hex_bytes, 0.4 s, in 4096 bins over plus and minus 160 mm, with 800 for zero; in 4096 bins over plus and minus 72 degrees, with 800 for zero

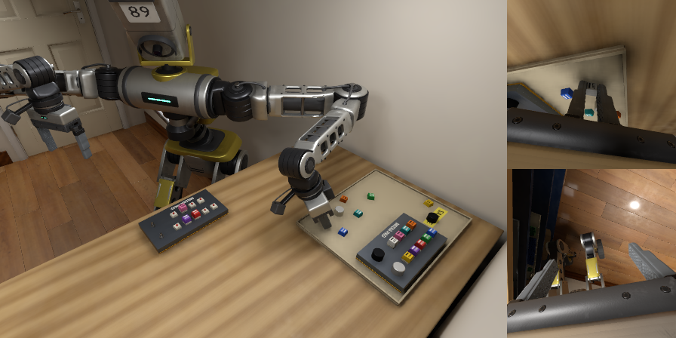R -497 425 663, 0 100 0, -95 0 32, 110. L 176 539 513, 42 90 9, -19 -1 98, 17. Base. Camera 563, 0 59 80, 100 0 0

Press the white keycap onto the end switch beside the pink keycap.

8008008008008008000007E38027C68078087FCEBA800800800
